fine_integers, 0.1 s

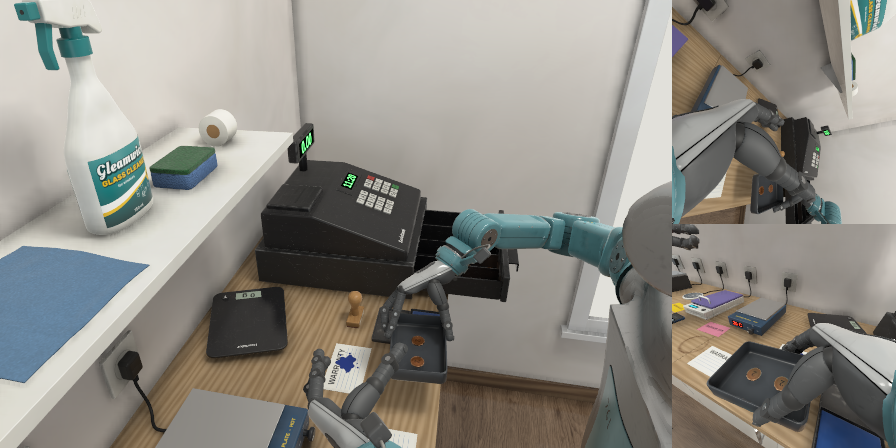R 422 -215 114, -6 59 -81, 100 9 -1, 96, tips 15 -12 123, 21 99 126, 4 98 125. L 476 47 293, -8 -98 17, -89 15 43, 96, tips 15 12 123, 21 -106 124, 4 -106 125. Camera 374 503 747, 23 -84 -49, -97 -24 -4
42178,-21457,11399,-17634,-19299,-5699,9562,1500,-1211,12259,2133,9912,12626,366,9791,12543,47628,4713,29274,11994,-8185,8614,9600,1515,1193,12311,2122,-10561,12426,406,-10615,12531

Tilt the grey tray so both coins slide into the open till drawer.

42197,-25819,13812,-16659,-20136,-5373,8066,1290,510,12468,2032,8311,12911,454,8292,12524,47622,4705,29263,11996,-8186,8616,9600,1514,1192,12311,2123,-10561,12426,406,-10614,12531
